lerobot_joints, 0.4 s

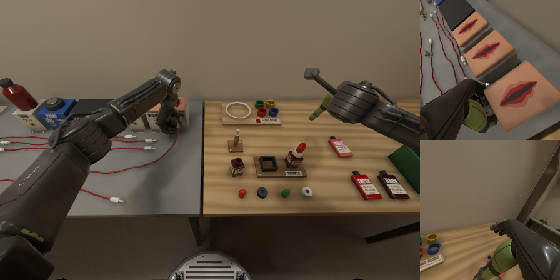R joints 71 66 -70 120 24 -92 104, 538 -368 225, 46 -9 -88, 56 -74 36, 96, tips 15 -12 123, 21 106 124, 4 106 125, -13 107 122, -28 104 102. L joints 72 15 -72 51 58 -93 125, 622 139 47, 5 -45 -89, -1 -89 45, 27, tips 15 -26 124, 21 -68 125, 4 -67 125, -13 -67 121, -28 -69 109. Torso joints 460. Base. Head 0 50. Camera 101 -1 574, 64 0 -77, 0 -100 0
{"right_j1.pos": 71.0, "right_j2.pos": 65.6, "right_j3.pos": -69.9, "right_j4.pos": 119.5, "right_j5.pos": 23.5, "right_j6.pos": -91.7, "right_j7.pos": 103.7, "right_grip.pos": 100, "right_thumb_x.pos": 15.0, "right_thumb_y.pos": -12.1, "right_thumb_z.pos": 123.1, "right_index_x.pos": 21.1, "right_index_y.pos": 105.7, "right_index_z.pos": 124.2, "right_middle_x.pos": 4.0, "right_middle_y.pos": 106.4, "right_middle_z.pos": 125.3, "right_ring_x.pos": -12.5, "right_ring_y.pos": 106.7, "right_ring_z.pos": 121.6, "right_little_x.pos": -28.1, "right_little_y.pos": 104.4, "right_little_z.pos": 102.2, "left_j1.pos": 72.4, "left_j2.pos": 14.5, "left_j3.pos": -72.0, "left_j4.pos": 50.9, "left_j5.pos": 58.1, "left_j6.pos": -92.6, "left_j7.pos": 124.7, "left_grip.pos": 28, "left_thumb_x.pos": 15.1, "left_thumb_y.pos": -25.7, "left_thumb_z.pos": 124.2, "left_index_x.pos": 21.2, "left_index_y.pos": -67.7, "left_index_z.pos": 124.8, "left_middle_x.pos": 3.9, "left_middle_y.pos": -67.2, "left_middle_z.pos": 125.0, "left_ring_x.pos": -12.7, "left_ring_y.pos": -67.5, "left_ring_z.pos": 121.4, "left_little_x.pos": -27.8, "left_little_y.pos": -68.5, "left_little_z.pos": 109.2, "t1.pos": 459.8, "forward.pos": 0.0, "left.pos": 0.0, "turn_left.pos": 0.0, "pan.pos": 0.0, "tilt.pos": 49.9}

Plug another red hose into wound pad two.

{"right_j1.pos": 71.0, "right_j2.pos": 65.6, "right_j3.pos": -69.9, "right_j4.pos": 119.6, "right_j5.pos": 23.5, "right_j6.pos": -91.7, "right_j7.pos": 103.7, "right_grip.pos": 100, "right_thumb_x.pos": 14.9, "right_thumb_y.pos": -12.0, "right_thumb_z.pos": 123.1, "right_index_x.pos": 21.1, "right_index_y.pos": 105.6, "right_index_z.pos": 124.3, "right_middle_x.pos": 3.9, "right_middle_y.pos": 106.3, "right_middle_z.pos": 125.3, "right_ring_x.pos": -12.6, "right_ring_y.pos": 106.7, "right_ring_z.pos": 121.6, "right_little_x.pos": -28.2, "right_little_y.pos": 104.3, "right_little_z.pos": 102.2, "left_j1.pos": 72.6, "left_j2.pos": 15.1, "left_j3.pos": -71.8, "left_j4.pos": 51.8, "left_j5.pos": 58.2, "left_j6.pos": -93.2, "left_j7.pos": 124.9, "left_grip.pos": 25, "left_thumb_x.pos": 15.0, "left_thumb_y.pos": -27.4, "left_thumb_z.pos": 124.3, "left_index_x.pos": 21.2, "left_index_y.pos": -66.6, "left_index_z.pos": 124.9, "left_middle_x.pos": 3.9, "left_middle_y.pos": -67.4, "left_middle_z.pos": 124.8, "left_ring_x.pos": -12.7, "left_ring_y.pos": -67.8, "left_ring_z.pos": 121.6, "left_little_x.pos": -27.6, "left_little_y.pos": -69.2, "left_little_z.pos": 109.1, "t1.pos": 459.9, "forward.pos": 0.0, "left.pos": 0.1, "turn_left.pos": 0.0, "pan.pos": 0.0, "tilt.pos": 49.9}
